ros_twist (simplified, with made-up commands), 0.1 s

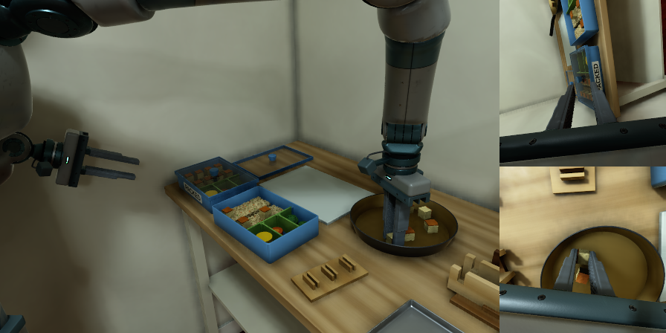R 228 -761 22, 0 0 -100, 95 32 0, 22. L 375 -139 158, 42 -79 -44, -25 37 -89, 30. Base. Camera -441 -532 512, 91 10 -41, 7 -99 -9

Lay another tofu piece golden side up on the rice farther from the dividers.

right_twist: {linear: {x: 0.058, y: 0.008, z: 0.099}, angular: {x: 0.00, y: 0.00, z: 0.09}}
right_gripper: {position: 0.022}
left_twist: {linear: {x: 0.000, y: 0.000, z: 0.000}, angular: {x: 0.00, y: 0.00, z: 0.00}}
left_gripper: {position: 0.030}
cmd_vel: {linear: {x: 0.000, y: 0.000}, angular: {z: 0.00}}
